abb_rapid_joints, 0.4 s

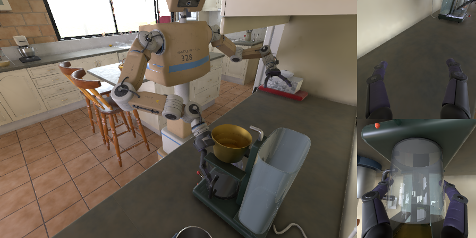R joints 36 50 -46 94 -23 -51 -5, 571 -399 105, 77 -16 -62, 21 98 0, 102, tips 0 -60 147, 0 59 147. L joints 18 52 2 82 -68 12 122, 481 365 169, 59 -67 -45, -76 -65 -4, 126, tips 0 75 146, 0 -74 147. Torso joints 631. Camera 734 -768 562, -60 59 -54, 71 70 -3
T_ROB_R: MoveAbsJ [35.8,49.6,-45.7,94.0,-22.9,-51.4,-5.1], vmax, fine, tool0;
T_ROB_R: g_MoveTo 101.8;
T_ROB_R: Set_thumb [0.0,-59.8,146.6];
T_ROB_R: Set_index [0.0,58.6,147.0];
T_ROB_L: MoveAbsJ [18.5,52.2,2.2,82.2,-68.3,11.6,122.4], vmax, fine, tool0;
T_ROB_L: g_MoveTo 126.1;
T_ROB_L: Set_thumb [0.0,74.6,146.0];
T_ROB_L: Set_index [0.0,-74.1,146.5];
Set_torso [631.3];

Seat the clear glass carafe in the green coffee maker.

T_ROB_R: MoveAbsJ [36.1,49.1,-46.3,92.7,-21.7,-50.8,-6.2], vmax, fine, tool0;
T_ROB_R: g_MoveTo 87.8;
T_ROB_R: Set_thumb [0.0,-53.3,147.6];
T_ROB_R: Set_index [0.0,47.6,148.0];
T_ROB_L: MoveAbsJ [18.7,52.1,2.0,82.0,-68.4,11.6,122.3], vmax, fine, tool0;
